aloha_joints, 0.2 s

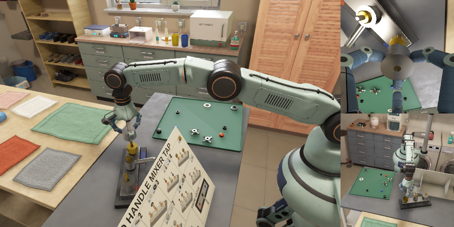R joints -10 62 30 0 83 57, 687 118 157, 0 1 -100, 68 -73 0, 47, tips 0 -32 137, 28 16 134, -26 16 133. Torso joints 312. Base. Camera 263 685 738, 32 -75 -59, -93 -36 -5
[-0.168, 1.081, 0.525, -0.008, 1.446, 0.994, 0.33, 0.000, -0.032, 0.137, 0.028, 0.016, 0.134, -0.026, 0.016, 0.133, 0.312, 0.000, 0.000, 0.000]

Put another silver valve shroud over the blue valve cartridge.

[-0.159, 1.084, 0.550, 0.011, 1.417, 0.976, 0.23, 0.000, -0.021, 0.132, 0.016, 0.008, 0.129, -0.016, 0.009, 0.129, 0.312, 0.000, 0.000, 0.000]
